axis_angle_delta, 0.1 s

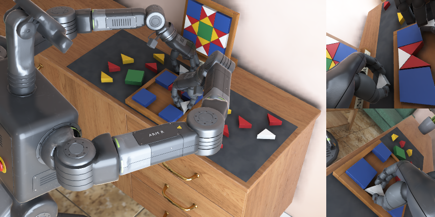R 558 -33 33, 0 0 -100, -38 93 0, 18, tips 15 29 124, 24 62 125, 7 62 125, -10 42 58, -22 41 52. L 671 104 21, 0 0 -100, -59 81 0, 27, tips 15 -27 124, 24 -68 125, 6 -69 125, -10 -40 65, -21 -39 58. Camera -265 -959 1292, 43 54 -72, 78 -63 0

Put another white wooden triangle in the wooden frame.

right position: 0.3 -0.7 0.0; rotation: 0.02 -0.01 -1.00 10.2; gripper: 0.3; thumb: 0.1 0.6 -0.1; index: 0.0 -0.4 -0.1; middle: 0.0 -0.3 -0.1; ring: 0.0 -0.1 0.0; little: 0.0 0.0 0.0
left position: 0.0 0.0 0.0; gripper: 1.1; thumb: 0.0 -0.4 -0.1; index: 0.0 0.3 0.0; middle: 0.0 0.4 -0.1; ring: 0.0 0.0 -0.3; little: 0.0 0.0 -0.2
